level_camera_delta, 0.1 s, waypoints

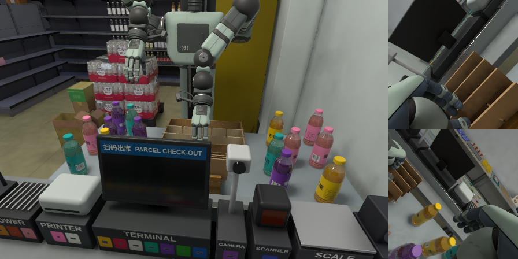R -187 214 753, 0 100 0, -12 0 -99, 81, tips 13 -10 103, 18 89 104, 3 90 105, -11 90 102. L 11 379 585, -1 99 -17, 6 17 98, 12, tips 13 -27 104, 17 -52 105, 3 -52 105, -11 -52 102. Base. Camera 468, 0 49 87, 100 0 0

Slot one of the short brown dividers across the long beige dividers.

R500500500 L500521502500501500501t500500499i500499500m500500500r500500501 B501500500
